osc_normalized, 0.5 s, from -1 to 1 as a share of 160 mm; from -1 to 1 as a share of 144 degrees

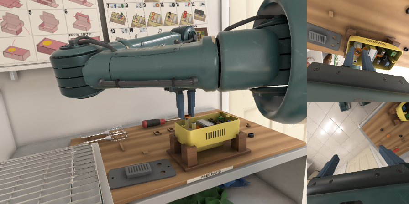R 416 -27 1236, 0 0 -100, 0 100 0, 110. L 315 368 1024, 0 0 -100, 49 -87 0, 21. Base. Camera -270 352 1213, 95 18 -25, 16 -98 -9

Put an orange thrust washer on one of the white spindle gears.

[0.000, 0.000, 0.000, 0.000, 0.000, 0.000, -1.00, 0.002, 0.002, -0.058, 0.000, 0.000, 0.000, 1.00, 0.000, 0.000, 0.000]
